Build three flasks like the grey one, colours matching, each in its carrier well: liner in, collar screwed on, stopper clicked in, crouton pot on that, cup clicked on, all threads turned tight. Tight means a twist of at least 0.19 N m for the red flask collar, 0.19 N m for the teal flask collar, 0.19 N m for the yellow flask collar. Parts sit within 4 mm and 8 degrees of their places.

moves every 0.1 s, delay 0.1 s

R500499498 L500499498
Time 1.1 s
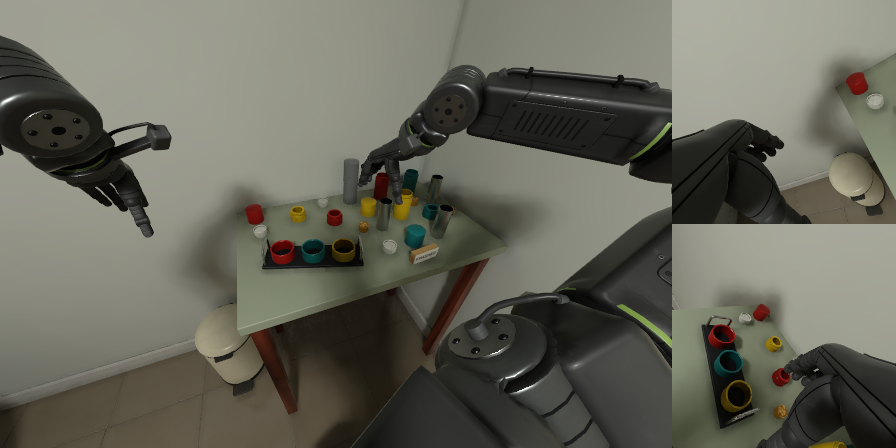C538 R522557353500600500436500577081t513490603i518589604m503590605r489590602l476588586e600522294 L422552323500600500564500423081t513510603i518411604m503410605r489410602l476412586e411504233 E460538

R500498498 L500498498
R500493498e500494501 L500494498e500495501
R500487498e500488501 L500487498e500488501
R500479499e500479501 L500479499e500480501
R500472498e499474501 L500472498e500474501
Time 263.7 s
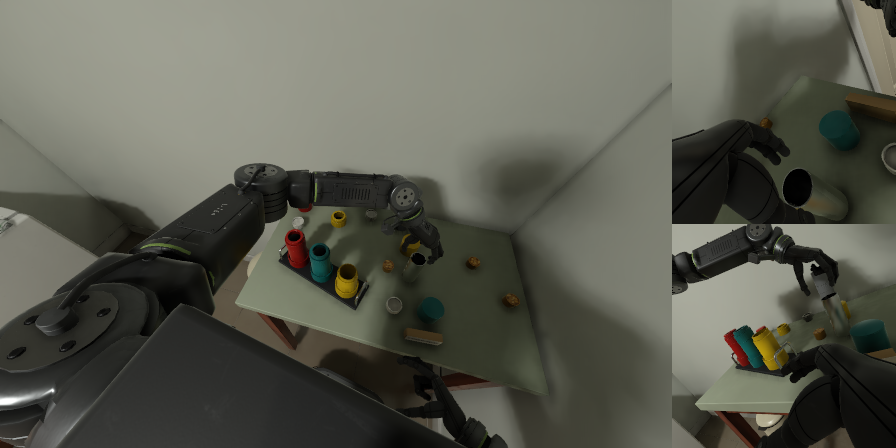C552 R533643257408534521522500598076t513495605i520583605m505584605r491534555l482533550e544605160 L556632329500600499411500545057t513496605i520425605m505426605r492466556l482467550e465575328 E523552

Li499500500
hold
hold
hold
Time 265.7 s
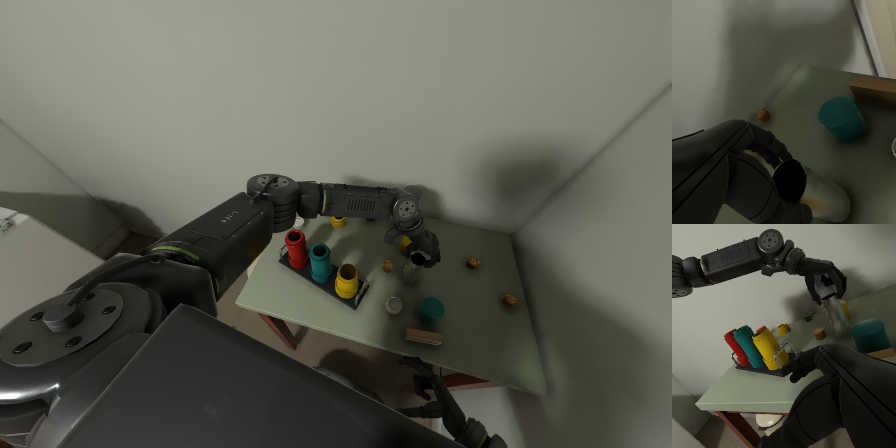C552 R534644257408534521522500598076t513495605i520583605m505584605r491534555l482533550e545605160 L559641330500600500410500543042t513490605i519435605m505436605r492466556l482467550e469579326 E523552

Lt500497500i500501500m500501500r500500499
Lt500491499i500503499m500503499r500500498l500500499
Lt501484498i500505499m499507498r500500497l501500498
L499498499t501484498i499507499m500507498
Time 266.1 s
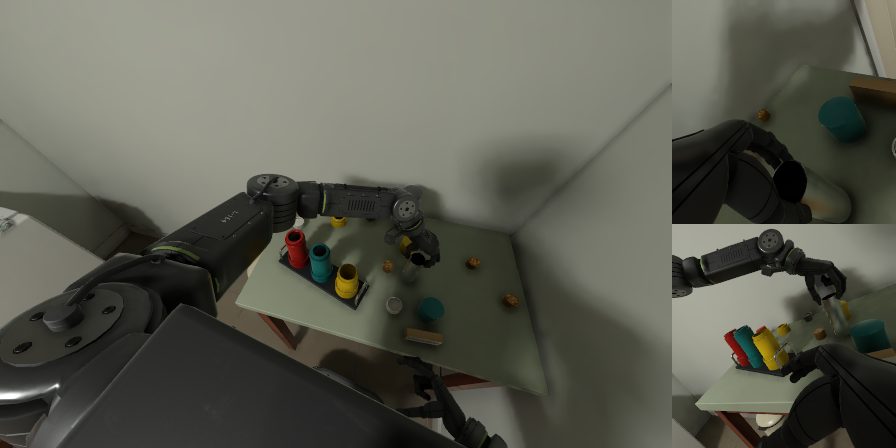C552 R534644257408534521522500598076t513495605i520583605m505584605r491534555l482533550e545605160 L559641330500600500410500543039t513489605i520438606m505437605r492466555l482467549e469579326 E523552

L498489499t501483497i499509498m500509497r500500498l501499498
L497478499500501500500m500509498r500500498l501500498
L490462498r500500498l500500498
L482451496500502500500r500500498l500500498
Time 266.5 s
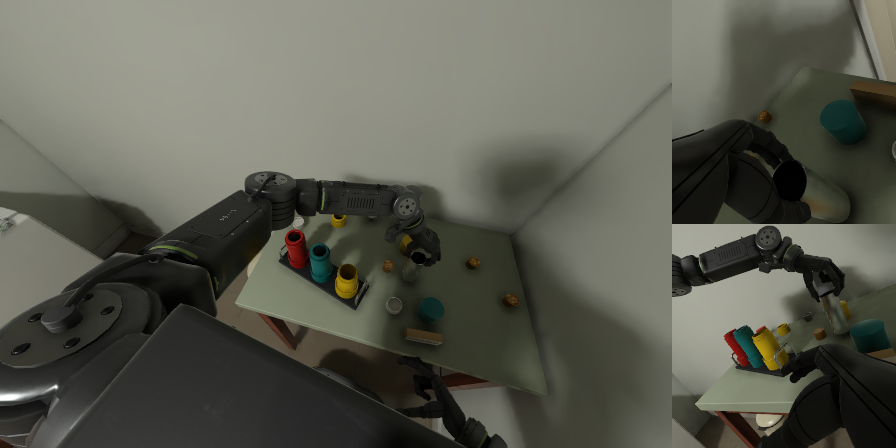C552 R534644257408534521522500598076t513495605i520583605m505584605r491534555l482533550e545605160 L558638329500600500410500543037t513488605i520438605m505438605r492466552l483467547e468578327 E523552

L468448493500504500500
L456451490500505500500r500500498l500500498e454472512
L445457488500507500500
L439462487499507500500
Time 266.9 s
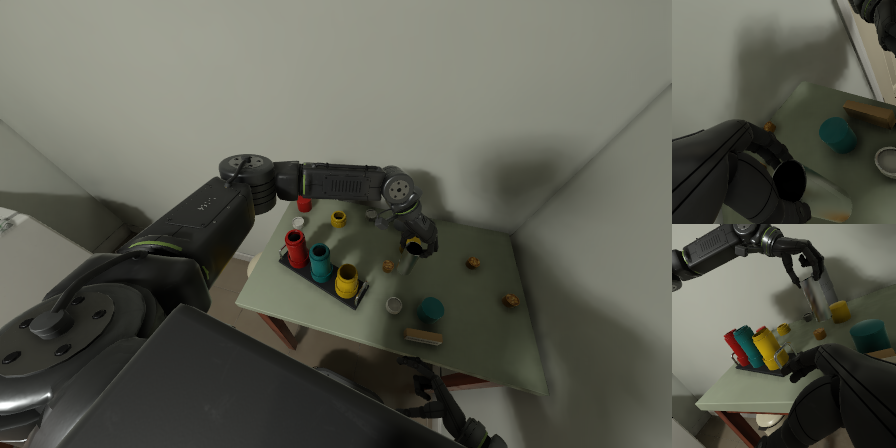C552 R534643257408534521522500598076t513495605i520583605m505584605r491534555l482533550e545605160 L549623328501600501411500546037t513488605i520439605m505438605r492467550l482467544e459571330 E523552

L436467486499508501500r500499498l500499499
L435469485499508501500
L435470485499508501500
L435471485499507501500
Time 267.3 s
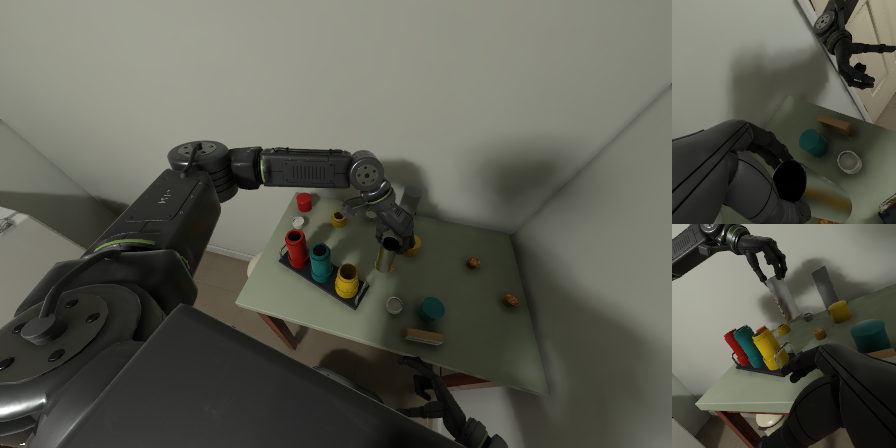C552 R534643257408534521522500598076t513495605i520583605m505584605r491534555l482533550e545605160 L531613324501600501415500553037t513488605i520439605m505438605r492466548l482466543e441565331 E523552

L439477486499507501500
L445486487500506501500r500499499l500499500e452489483
L460499490500505501500
L474509494
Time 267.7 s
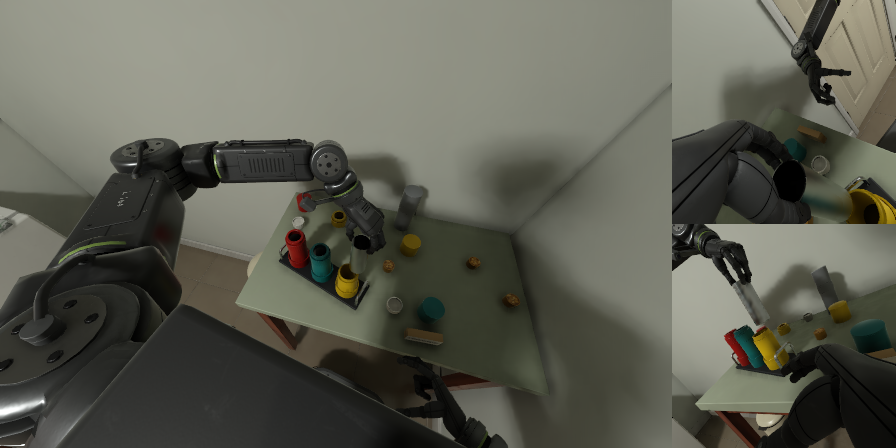C552 R534643257408534521522500598076t513495605i520583605m505584605r491534555l482533550e545605160 L513606320501600501419500558037t513488605i520439605m505438605r492465547l482465543e424561327 E523552

L487511496
hold
hold
hold
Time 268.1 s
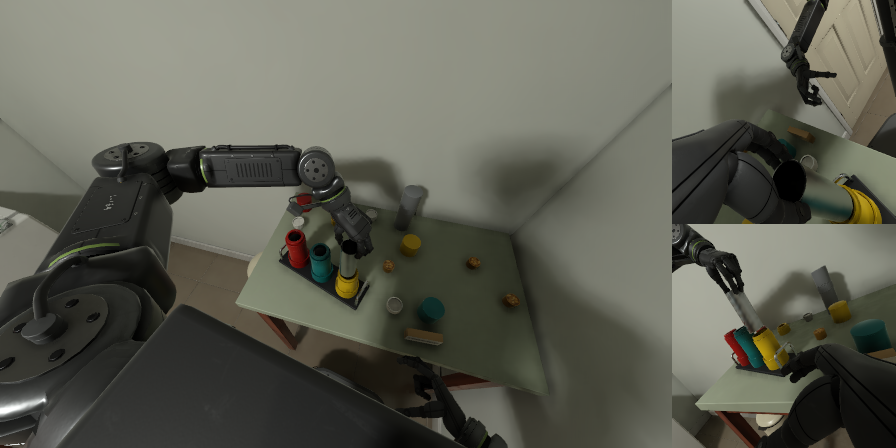C552 R534643257408534521522500598076t513495605i520583605m505584605r491534555l482533550e545605160 L508609319500600500420500560037t513488605i520439605m505438605r492465547l482465543e419561324 E523552

hold
hold
L501502499500500499500
L501506498501501498500
L501510498
